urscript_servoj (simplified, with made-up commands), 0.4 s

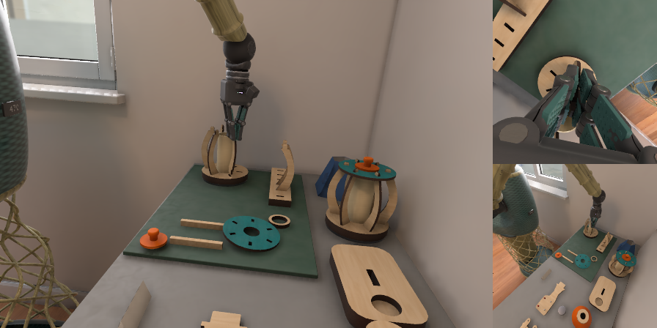R joints 137 -12 35 95 -22 -46 123, 683 177 177, -1 0 -100, -96 -27 1, 5. Torso joints 601. Camera 623 -708 389, 11 94 -32, 99 -9 7
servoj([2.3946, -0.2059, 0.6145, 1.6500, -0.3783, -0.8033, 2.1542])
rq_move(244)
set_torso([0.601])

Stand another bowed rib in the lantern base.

servoj([2.3814, -0.2244, 0.6099, 1.6464, -0.3738, -0.7847, 2.1602])
rq_move(255)
